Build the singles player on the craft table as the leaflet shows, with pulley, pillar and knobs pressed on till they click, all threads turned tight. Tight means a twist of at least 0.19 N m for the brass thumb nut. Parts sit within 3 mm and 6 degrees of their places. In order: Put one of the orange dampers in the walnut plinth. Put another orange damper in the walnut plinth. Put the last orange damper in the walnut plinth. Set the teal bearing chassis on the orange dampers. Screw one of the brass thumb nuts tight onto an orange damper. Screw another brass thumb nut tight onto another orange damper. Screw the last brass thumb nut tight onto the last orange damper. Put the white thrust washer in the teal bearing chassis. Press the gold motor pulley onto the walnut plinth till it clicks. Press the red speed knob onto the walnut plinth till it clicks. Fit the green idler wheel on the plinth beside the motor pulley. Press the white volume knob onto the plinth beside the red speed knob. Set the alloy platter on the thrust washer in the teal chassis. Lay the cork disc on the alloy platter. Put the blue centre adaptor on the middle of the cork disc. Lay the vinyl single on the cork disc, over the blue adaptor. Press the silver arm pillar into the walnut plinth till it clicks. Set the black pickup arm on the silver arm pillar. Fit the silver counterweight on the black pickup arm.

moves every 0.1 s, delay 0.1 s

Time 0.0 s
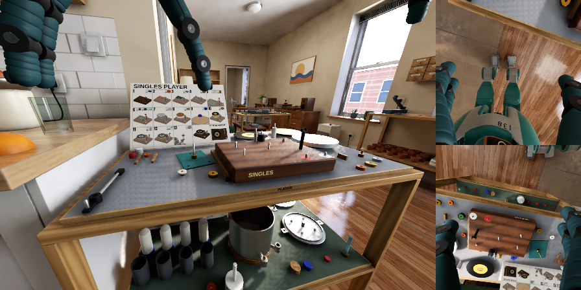C518 R553469306500600500411501454126t500425646i512574647m488574647e619441287 L477493292500600500588500547126t500575645i512426647m488426647e411445259 E472518

hold
R500504501e499505503 L500505500e499509503
R499512502499500499500e497516508 L500513501499500499500e498524508
R499518501e496526512 L499519501e498535512
R500516500e497529513 L499515500e499533511
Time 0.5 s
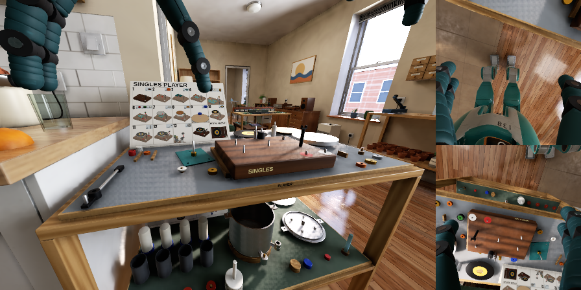C518 R553469307502600499411501454126t500425646i512574647m488574647e618440289 L477493292501600499588500547126t500575645i512426647m488426647e410446261 E472518

R500507499501500501500e498521510 L501505499501500501500e501520507
R500500498 L501499499e503508504
L500498500501500501500
L500501500
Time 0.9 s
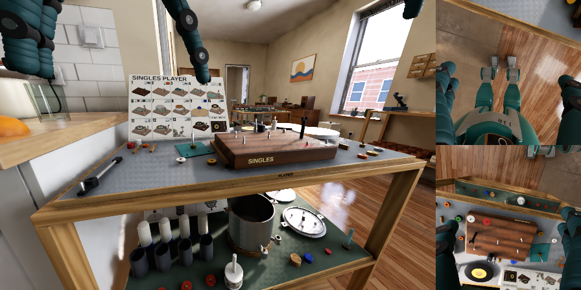C518 R553467307501600500411501454126t500425646i512574647m488574647e617445294 L477490293500600500588500547126t500575645i512426647m488426647e410451265 E472518

R500500500
L500501500
E507500
E530501
